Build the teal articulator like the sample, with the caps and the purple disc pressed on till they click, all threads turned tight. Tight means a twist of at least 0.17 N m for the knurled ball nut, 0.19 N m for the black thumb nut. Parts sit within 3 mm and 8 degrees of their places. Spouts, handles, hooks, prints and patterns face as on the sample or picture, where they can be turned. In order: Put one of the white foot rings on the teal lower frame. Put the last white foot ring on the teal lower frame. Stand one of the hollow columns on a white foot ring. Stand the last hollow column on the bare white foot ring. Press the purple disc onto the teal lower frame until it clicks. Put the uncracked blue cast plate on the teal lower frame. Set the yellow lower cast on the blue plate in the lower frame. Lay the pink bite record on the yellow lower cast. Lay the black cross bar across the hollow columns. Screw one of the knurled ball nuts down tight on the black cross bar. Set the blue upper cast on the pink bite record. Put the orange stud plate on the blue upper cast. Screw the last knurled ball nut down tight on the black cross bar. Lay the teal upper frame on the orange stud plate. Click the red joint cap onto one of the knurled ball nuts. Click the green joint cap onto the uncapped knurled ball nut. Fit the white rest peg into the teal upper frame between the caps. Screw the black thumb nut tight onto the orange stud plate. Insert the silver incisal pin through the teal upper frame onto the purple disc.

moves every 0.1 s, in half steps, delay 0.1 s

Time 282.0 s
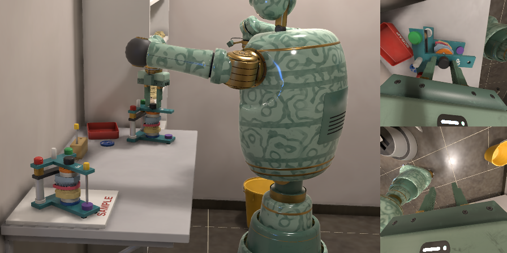C516 R566615835501600499515501599040e637574836 L470627751499600499594500466036e464566680

L500498500500386500500
L500498500500386500500
L501498498500386500500
L499498498500386500500
L499498498500386500500
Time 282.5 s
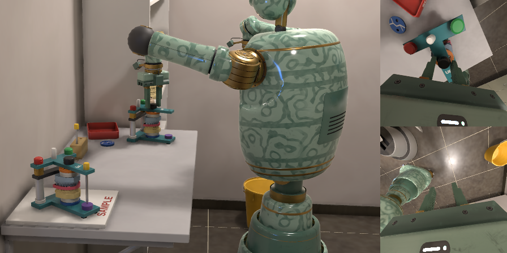C516 R566615835501600499515501599040e637574836 L470627751500600500574500568036e466557681

L501500498500384500500
L501500498500392500500
L501498498500426500500
L501498498500464500464
L500498500500488500500
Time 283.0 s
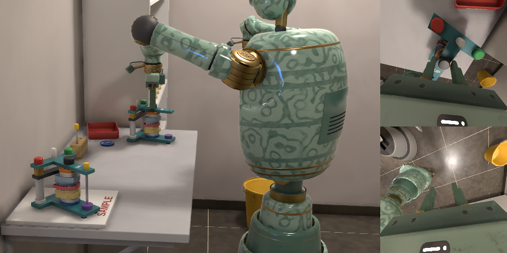C516 R566615835501600499515501599040e637574836 L470627751501600500494500600036e469550682

hold
L502500501500500500500
hold
L501506498
L501512498
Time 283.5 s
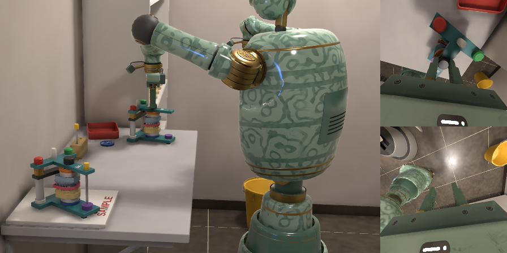C516 R566615835501600499515501599040e637574836 L470627751501600500491500600025e469549682

L501514498
hold
hold
L500514500500548500500
L500514500500598500500
L500514500501616498500
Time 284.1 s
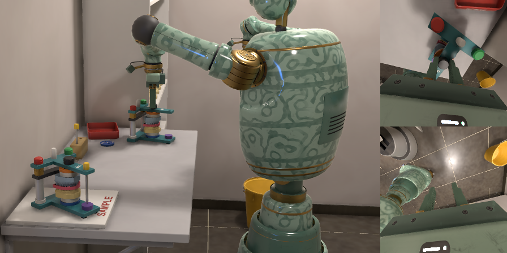C516 R566615835500600499515501599040e637574836 L470627751500600500505500600025e468550682

L500514500501616498500
L502514501501618498500
L502514499500618500500
L501514498501618498500
L501514498501618498500
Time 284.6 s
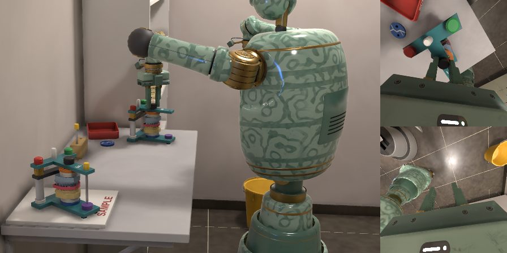C516 R566615835500600499515501599040e637574836 L470627751499600499591501542025e465560681

L501514498501616498500
L501514498501616498500
L501514498501618498500
L501514498500618500500
L501514498500618500500
